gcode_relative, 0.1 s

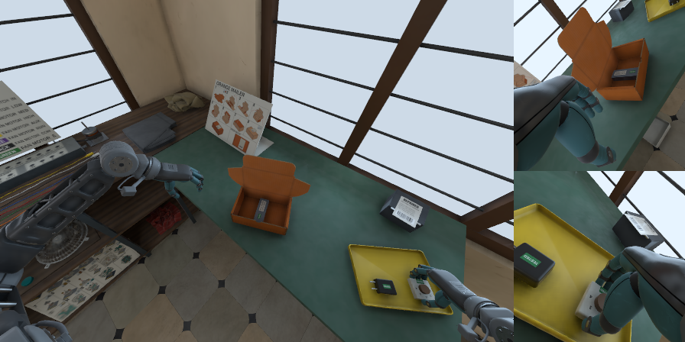R 524 -397 22, 1 0 -100, 93 37 1, 51, tips 16 11 125, 21 76 125, 4 76 125, -13 76 122. L 414 396 179, 1 1 -100, -79 62 0, 60, tips 14 -10 124, 21 -84 125, 4 -84 125, -13 -84 121. Base. Camera 229 35 677, 58 29 -76, 45 -89 0

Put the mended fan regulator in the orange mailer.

T1 G91 G1 X0.0 Y0.0 Z0.0 A0.0 B0.0 C0.0 S35.5
T2 G91 G1 X0.0 Y0.0 Z0.0 A0.0 B0.0 C0.0 S59.9
